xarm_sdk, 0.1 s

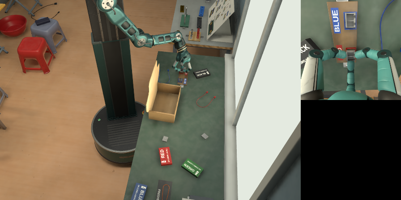R 49 441 820, 8 -4 -100, -78 -63 -4, 20, tips 0 -21 137, 17 10 137, -13 7 136. Base. Camera 1394 4 2180, -64 10 -76, 18 98 -2
arm.set_servo_cartesian([48.7, 440.8, 820.2, -178.0, -4.9, -51.3])
arm.set_gripper_position(116)
arm.move_thumb(0.0, -20.7, 136.6)
arm.move_index(17.0, 9.8, 137.0)
arm.move_middle(-12.7, 7.4, 135.8)
base.move(0.0, 0.0, 0.0)

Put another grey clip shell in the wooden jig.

arm.set_servo_cartesian([46.1, 440.9, 812.0, -178.8, -3.4, -50.7])
arm.set_gripper_position(29)
arm.move_thumb(0.0, -14.7, 132.6)
arm.move_index(10.1, 1.9, 131.0)
arm.move_middle(-13.0, 3.5, 135.2)
